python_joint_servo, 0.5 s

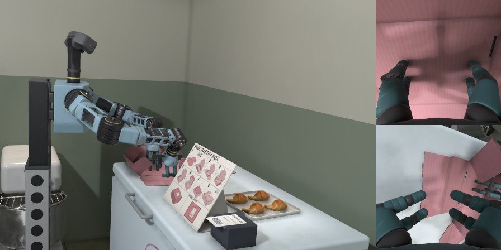R joints 54 66 -63 87 107 -80 -86, 459 -296 59, -9 51 -86, -15 84 52, 37, tips 18 -27 111, 19 27 111, -19 27 111, -19 -27 111. L joints 63 12 -79 82 64 -90 -26, 457 -9 14, 0 -1 -100, 5 100 -1, 112, tips 18 66 130, 19 -65 132, -19 -66 131, -19 66 131. Torso joints 738. Base. Camera 27 -2091 612, 28 95 -17, 96 -27 6
right.servo_j([0.935, 1.153, -1.093, 1.522, 1.876, -1.391, -1.508])
right.gripper.move(0.037)
right.move_thumb(0.018, -0.027, 0.111)
right.move_index(0.019, 0.027, 0.111)
right.move_middle(-0.019, 0.027, 0.111)
right.move_ring(-0.019, -0.027, 0.111)
left.servo_j([1.103, 0.202, -1.381, 1.423, 1.109, -1.579, -0.452])
left.gripper.move(0.112)
left.move_thumb(0.018, 0.066, 0.130)
left.move_index(0.019, -0.065, 0.132)
left.move_middle(-0.019, -0.066, 0.131)
left.move_ring(-0.019, 0.066, 0.131)
torso.move(0.738)
base.move(0.000, 0.000, 0.000)

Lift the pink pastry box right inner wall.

right.servo_j([0.862, 1.093, -1.114, 1.430, 1.846, -1.319, -1.586])
right.move_middle(-0.019, 0.026, 0.110)
left.servo_j([1.095, 0.198, -1.386, 1.412, 1.101, -1.570, -0.456])
left.gripper.move(0.099)
left.move_thumb(0.018, 0.064, 0.133)
left.move_index(0.019, -0.061, 0.133)
left.move_middle(-0.019, -0.062, 0.133)
left.move_ring(-0.019, 0.060, 0.133)
